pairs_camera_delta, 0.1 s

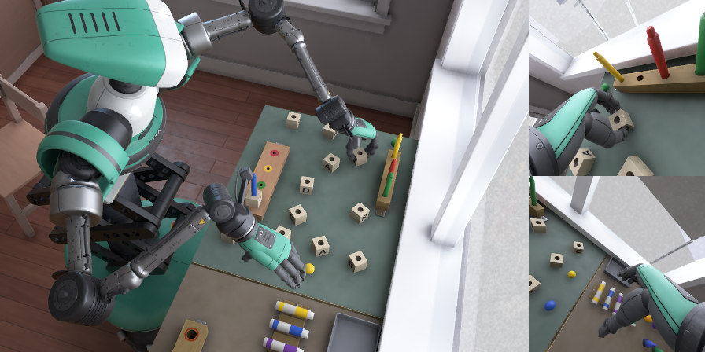R 18 186 1114, -1 63 77, 95 24 -19, 96, tips 15 -12 123, 21 106 124, 4 106 125, -13 107 122, -28 104 102. L 270 -62 1506, -1 63 78, -93 28 -24, 31, tips 15 -24 124, 24 -71 125, 7 -70 125, -10 -41 66, -22 -39 60. Base. Camera 1157, 1 -63 -78

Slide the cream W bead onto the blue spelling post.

R: position x=+0 y=+0 z=+0 | L: grip=-17 thumb thumb_x=+1 thumb_y=-16 thumb_z=-3 index index_x=-1 index_y=+6 index_z=-1 middle middle_x=-1 middle_y=+8 middle_z=-2 ring ring_x=+0 ring_y=+0 ring_z=-3 little little_x=+1 little_y=+0 little_z=-3 | base forward=+0 left=+0 turn_left=+0.0
